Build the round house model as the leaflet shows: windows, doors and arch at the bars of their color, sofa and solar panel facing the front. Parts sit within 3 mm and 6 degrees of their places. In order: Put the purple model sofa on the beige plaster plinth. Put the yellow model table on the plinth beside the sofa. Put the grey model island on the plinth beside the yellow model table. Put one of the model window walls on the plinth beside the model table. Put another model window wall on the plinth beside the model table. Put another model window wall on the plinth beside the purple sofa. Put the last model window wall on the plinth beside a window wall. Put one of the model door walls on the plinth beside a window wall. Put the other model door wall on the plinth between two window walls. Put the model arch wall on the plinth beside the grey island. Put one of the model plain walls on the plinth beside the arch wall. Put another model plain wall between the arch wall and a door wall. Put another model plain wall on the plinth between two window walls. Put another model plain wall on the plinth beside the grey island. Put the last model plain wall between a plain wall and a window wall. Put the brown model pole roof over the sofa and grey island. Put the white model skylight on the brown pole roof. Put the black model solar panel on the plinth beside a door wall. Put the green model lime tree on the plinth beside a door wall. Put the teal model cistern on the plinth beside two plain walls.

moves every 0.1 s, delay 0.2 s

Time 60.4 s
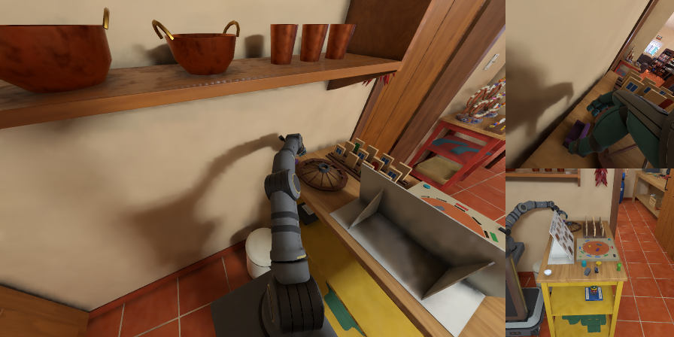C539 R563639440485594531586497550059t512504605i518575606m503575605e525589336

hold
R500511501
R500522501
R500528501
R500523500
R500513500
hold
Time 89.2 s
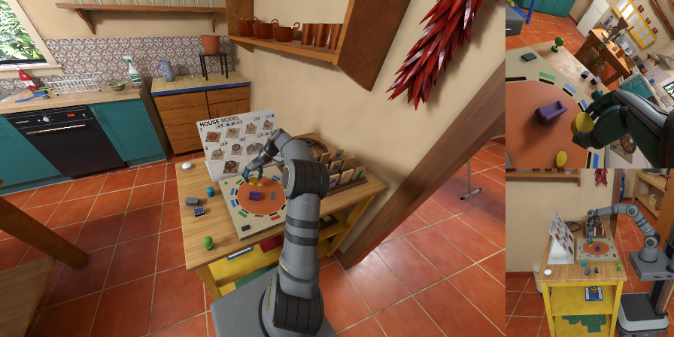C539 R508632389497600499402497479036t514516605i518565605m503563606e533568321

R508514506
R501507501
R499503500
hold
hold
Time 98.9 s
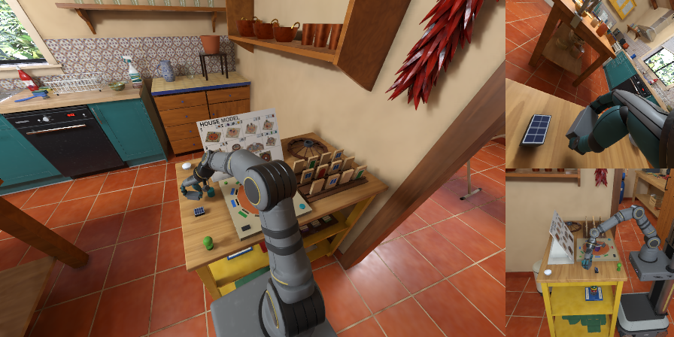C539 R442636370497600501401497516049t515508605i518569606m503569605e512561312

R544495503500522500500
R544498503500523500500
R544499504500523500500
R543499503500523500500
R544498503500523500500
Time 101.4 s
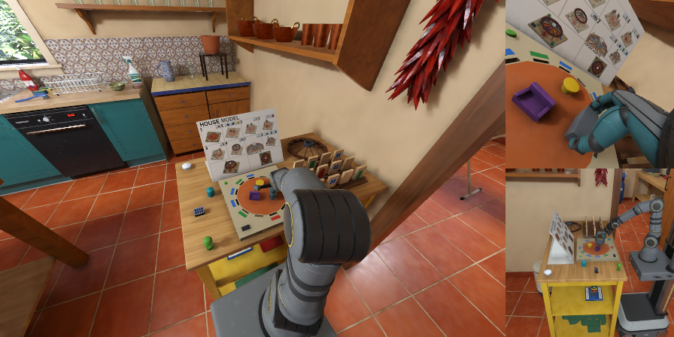C539 R526638375500600504514496599049t515508605i518569606m503569605e525549282

R500500501
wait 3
R501502502
R502505503500499499500
R501508503
R500509502
R500509501
R500508500
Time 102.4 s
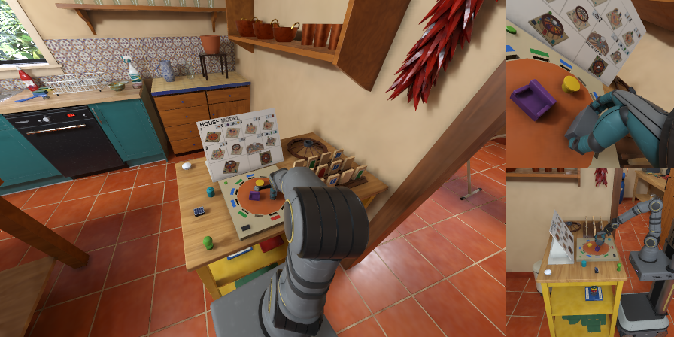C539 R526640376501600504513496599049t515508605i518569606m503569605e525549284

hold
hold
hold
hold
hold
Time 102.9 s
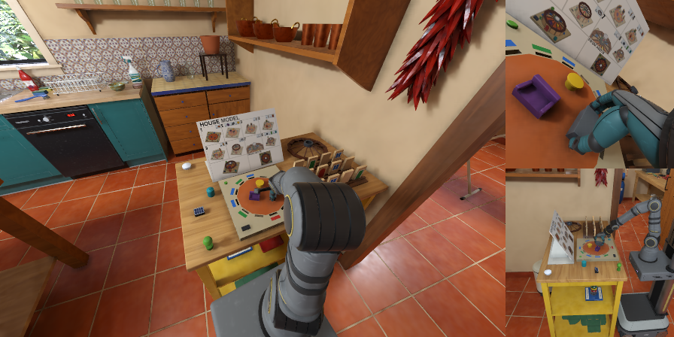C539 R526643376501600504513496599050t515507604i518570606m503569605e526549286

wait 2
Rt500503500i500498500m500499500
Rt499500500i500499500m500499500
Rt500499500i500501500m500501500
R501499501t500498500i500502500m500502500
R501493501t500498500i500503500m500503500
R500485501t500497500i500503500m500503500
R500475501t499492500i500509500m500509500
R500468500
R500459501t499495500i500506499
R499454501t499498500
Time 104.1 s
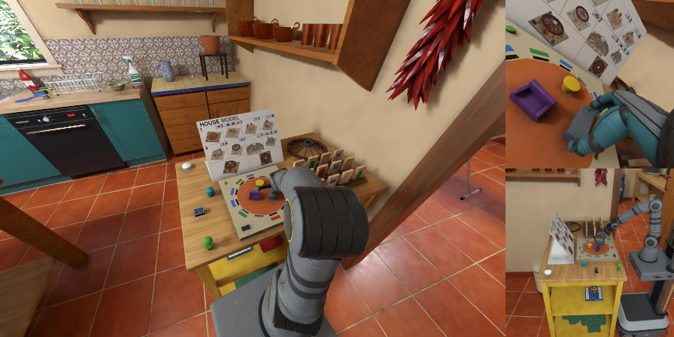C539 R527637376501600504513496599062t514502605i518576607m503576605e525549281

R499459501
R500470500
R500483500
hold
R500498501
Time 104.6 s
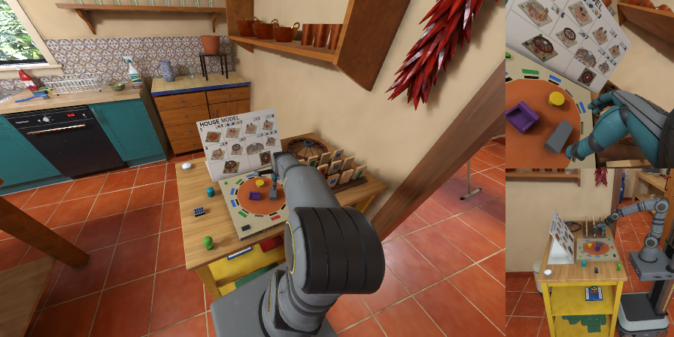C539 R526621376501600504513496599069t513498605i518580606m503580605e524548274

hold
hold
hold
hold
R500501501
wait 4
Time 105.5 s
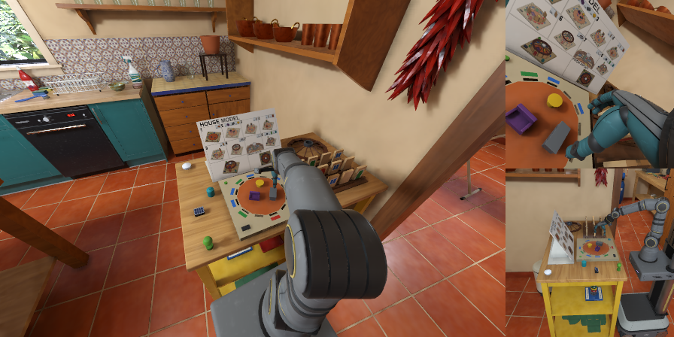C539 R526619376501600504513496599070t513498605i518580605m503580605e524549274

B499495500
B499486499
B498475498
B496465497
B495456496
B494448495
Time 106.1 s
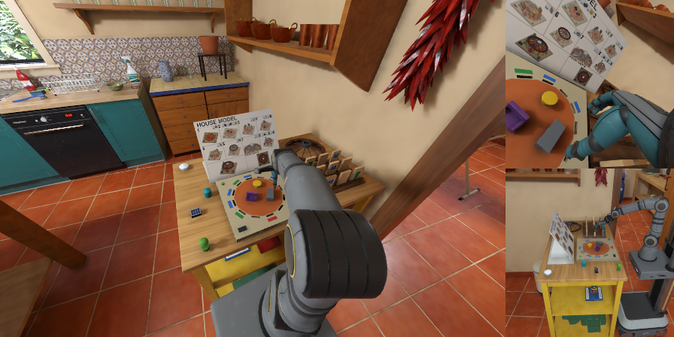C539 R527619376501600504513496599070t513498605i518580605m503580605e527548274

B494442495
B493437495
B493433495
R501500501 B492431494
B492431494
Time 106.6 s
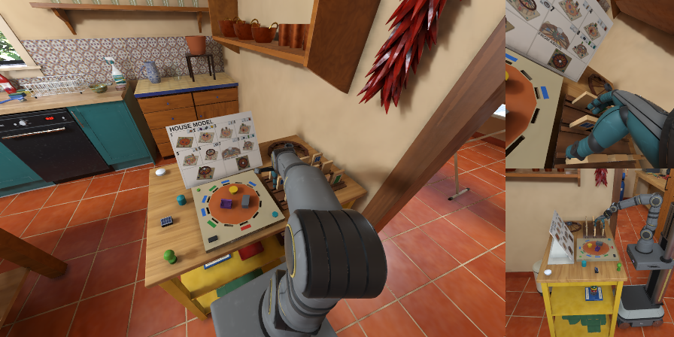C539 R526619376501600504513496599070t513498605i518580605m503580605e528548275

B493432494
B493435495
B493440495
B494446495
B495453496
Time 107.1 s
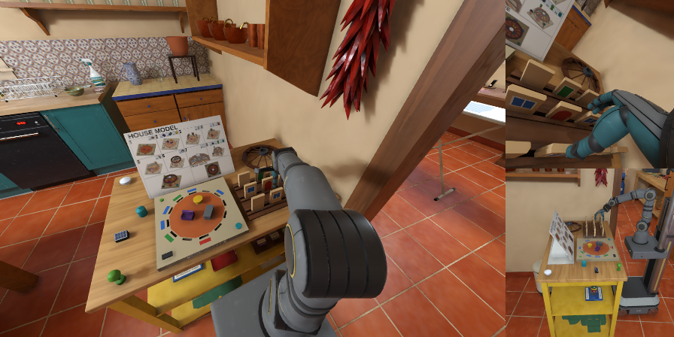C539 R526619376501600504513496599070t513498605i518580605m503580605e524549274

B496461497
B497470498
B498480498
B499491499
hold
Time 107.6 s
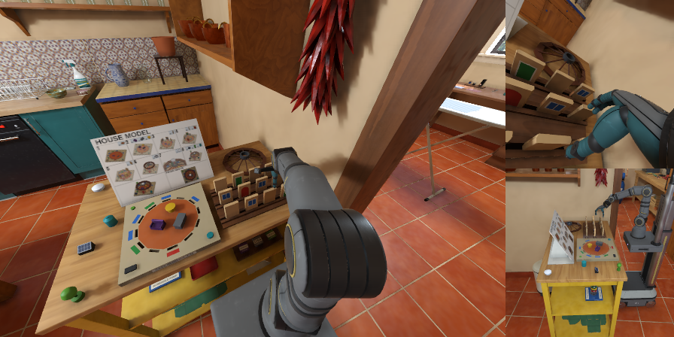C539 R526619376501600504513496599070t513498605i518580605m503580605e524549274

hold
R496501502500496500500t500504500i500496500m500495500 B500500500
R493502505500492500500t500510500i500490500m500490500
R487503508500486500500t500512500i500489500m500488500
R483504509500482500500t500511500i500489500m500488500
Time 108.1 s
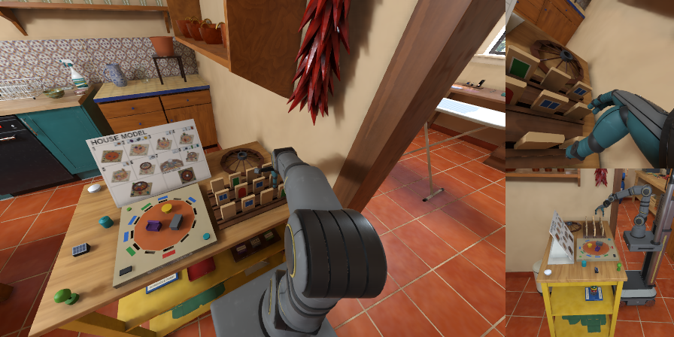C539 R526619376501600504510496599066t513500605i518578605m503578605e525548274

R480504510500479500500t500511500i500489500m500488500
R479504510500479500500t499510500i500493500m500495500
R479504511499479500500t499505500i500495500m500495500
R480505511499479500500t500503500i500496500
R482505510499480500500t500500499i500498500m500499500
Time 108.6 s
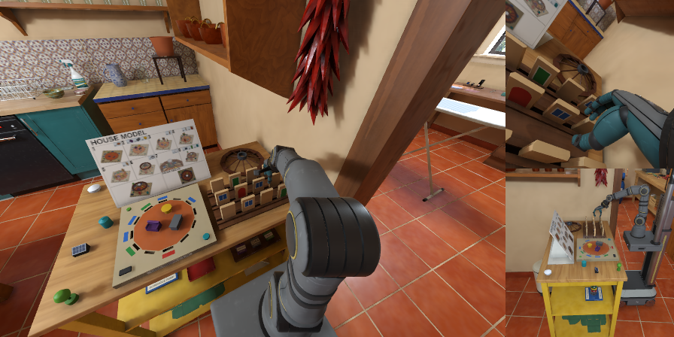C539 R519621380500600504485496599036t513515605i518563606m503562605e525549279

R484504508500482500500t501505499i500495499m500498499
R488502506500487500500t500501500i500498500m500499500
R493501503500493500500t500505499i500496499m500498499
R497501501500497500500t500500501i500501500m500500501
hold
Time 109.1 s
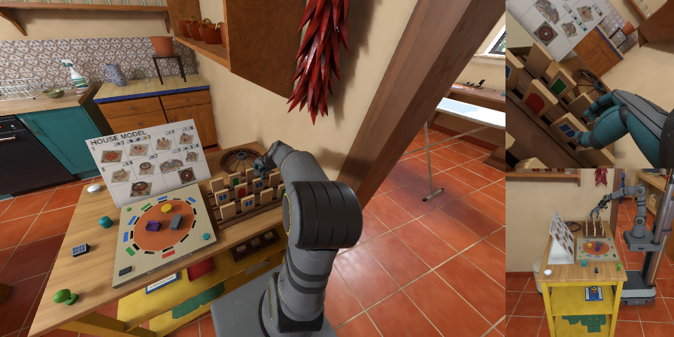C539 R511623384499600502457498590027t513519604i518558605m503560605e525550287

hold
R500500501t500499500
hold
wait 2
R501507501
R502515502
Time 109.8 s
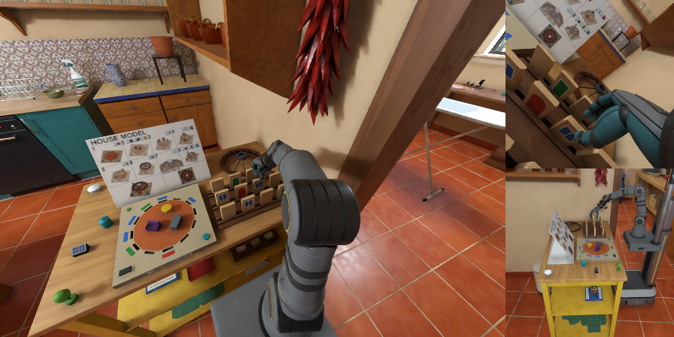C539 R510623384499600502455498589028t513519605i518559605m503560606e525550288

R502524503500499500500
R501527503
R501523502
R501516501
R501508500
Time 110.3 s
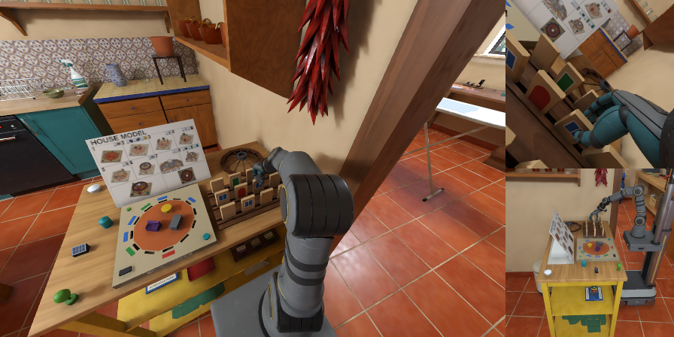C539 R510631385499600502454498589028t513519605i518559605m503560606e525550291

hold
hold
hold
Rt501507500i500496501m500495500
Rt500507500i501496500
Rt500507500i501496500m500495499
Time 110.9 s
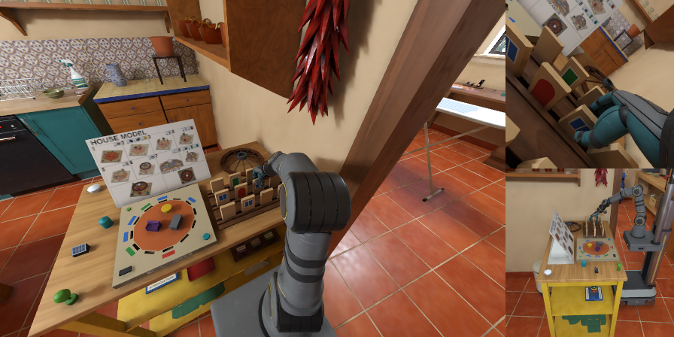C539 R511634385499600502454498589028t513519605i518559605m503560606e526551293

Rt500508500i500496500m500494499
Rt501508499i500496500m500494499
Rt501509499m500494499
Rt501508499i499495500m500494499
Rt501510498m500494498
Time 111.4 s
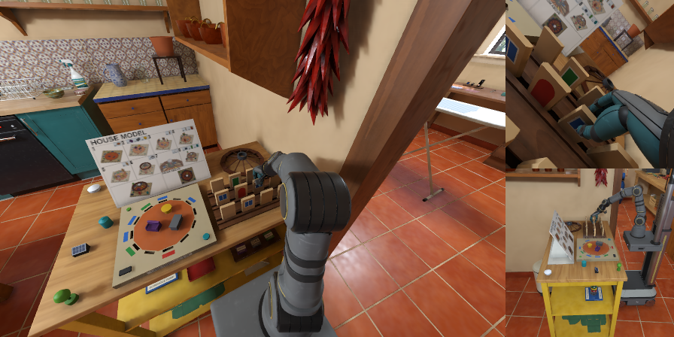C539 R511634385499600503454497589010t514530605i519553606m503551605e526551293

Rt500512497m500494498
Rt500513496i500496499
Rt499514496
hold
Rt499514495
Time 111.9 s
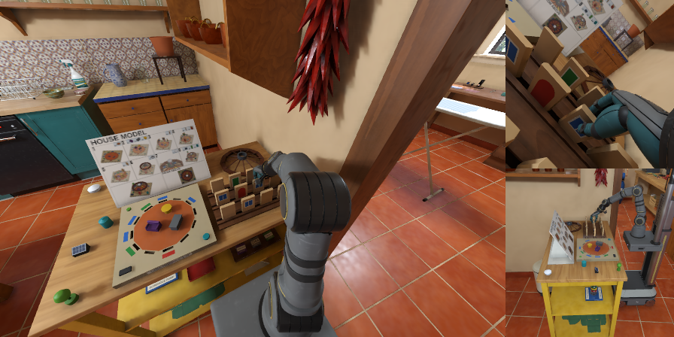C539 R511634385499600503454497589008t513532605i518552607m503551606e526551293

R500499501
R500492501
R500483501
R499473500
R498466500
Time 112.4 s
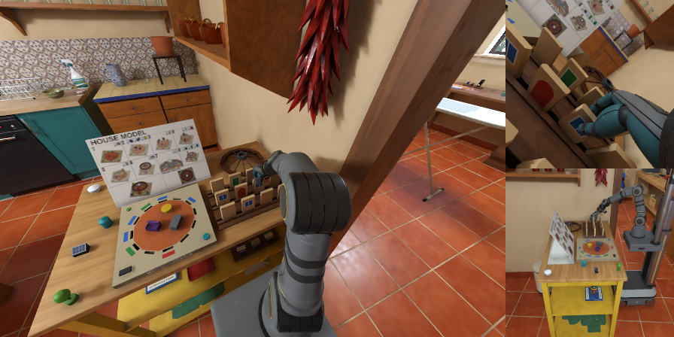C539 R511633385499600503454498589007t513533605i518553607m503552606e526551293

R493457499
R485450498
R471452496
R458461494
R447477492
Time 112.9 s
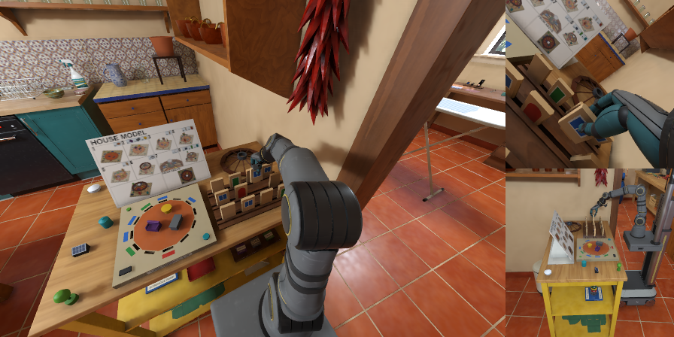C539 R505613384499600503454497589007t513533605i518553607m503552606e525549285

R441489491
R438499491
R437504491
R438506491500499501500
R438506490
